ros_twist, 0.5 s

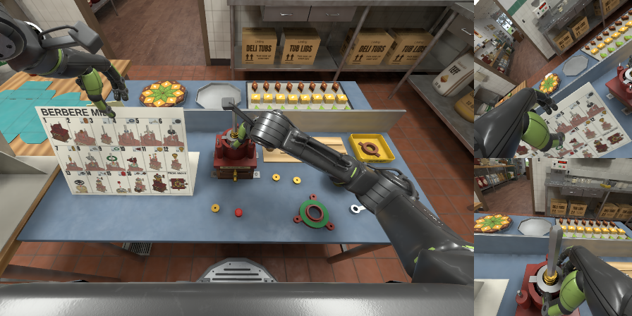R 503 4 163, 14 48 -87, 94 -33 -4, 34, tips 15 13 114, 15 79 114, 6 45 63, -10 43 56, -21 42 50. L 443 275 342, 0 0 -100, -100 0 0, 42, tips 15 -18 125, 24 -75 126, 6 -75 125, -9 -40 66, -21 -39 60. Base. Head 0 54. Camera 96 2 618, 58 0 -81, 0 -100 0

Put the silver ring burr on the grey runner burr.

right_twist: {linear: {x: 0.000, y: 0.000, z: 0.006}, angular: {x: 0.00, y: 0.00, z: 0.00}}
right_gripper: {position: 0.019}
right_thumb: {thumb_x: -0.001, thumb_y: -0.011, thumb_z: 0.003}
right_index: {index_x: -0.002, index_y: 0.012, index_z: 0.002}
right_middle: {middle_x: 0.000, middle_y: 0.000, middle_z: 0.000}
right_ring: {ring_x: 0.000, ring_y: 0.000, ring_z: 0.000}
right_little: {little_x: 0.000, little_y: 0.000, little_z: 0.000}
left_twist: {linear: {x: 0.000, y: 0.000, z: 0.000}, angular: {x: 0.00, y: 0.00, z: 0.00}}
left_gripper: {position: 0.042}
left_thumb: {thumb_x: 0.000, thumb_y: 0.000, thumb_z: 0.000}
left_index: {index_x: 0.000, index_y: 0.000, index_z: 0.000}
left_middle: {middle_x: 0.000, middle_y: 0.000, middle_z: 0.000}
left_ring: {ring_x: 0.000, ring_y: 0.000, ring_z: 0.000}
left_little: {little_x: 0.000, little_y: 0.000, little_z: 0.000}
cmd_vel: {linear: {x: 0.000, y: 0.000}, angular: {z: 0.000}}
head: {pan: 0.00, tilt: 0.00}
